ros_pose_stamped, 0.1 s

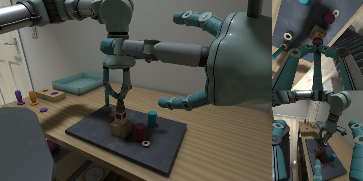R 381 -101 313, -5 100 -7, 97 4 -25, 142, tips 0 -82 147, 71 41 147, -71 41 147. L 450 114 164, 0 0 -100, -6 -100 0, 3, tips 0 10 145, 8 -5 145, -8 -5 145. Camera 211 -262 350, 58 73 -36, 78 -62 1
right_pose: {position: {x: 0.3809, y: -0.1012, z: 0.3127}, orientation: {x: -0.567, y: -0.462, z: -0.402, w: 0.551}}
right_gripper: {position: 0.1421}
right_thumb: {thumb_x: 0.0000, thumb_y: -0.0818, thumb_z: 0.1467}
right_index: {index_x: 0.0707, index_y: 0.0408, index_z: 0.1467}
right_middle: {middle_x: -0.0707, middle_y: 0.0408, middle_z: 0.1467}
left_pose: {position: {x: 0.4497, y: 0.1140, z: 0.1642}, orientation: {x: -1.000, y: 0.030, z: 0.000, w: 0.001}}
left_gripper: {position: 0.0029}
left_thumb: {thumb_x: 0.0000, thumb_y: 0.0099, thumb_z: 0.1450}
left_index: {index_x: 0.0075, index_y: -0.0046, index_z: 0.1452}
left_middle: {middle_x: -0.0082, middle_y: -0.0053, middle_z: 0.1452}

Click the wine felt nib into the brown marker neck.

left_pose: {position: {x: 0.4495, y: 0.1142, z: 0.1591}, orientation: {x: -1.000, y: 0.030, z: 0.000, w: 0.001}}
left_gripper: {position: 0.0326}
left_thumb: {thumb_x: 0.0000, thumb_y: -0.0168, thumb_z: 0.1263}
left_index: {index_x: -0.0235, index_y: 0.0154, index_z: 0.1152}
left_middle: {middle_x: 0.0238, middle_y: 0.0147, middle_z: 0.1152}
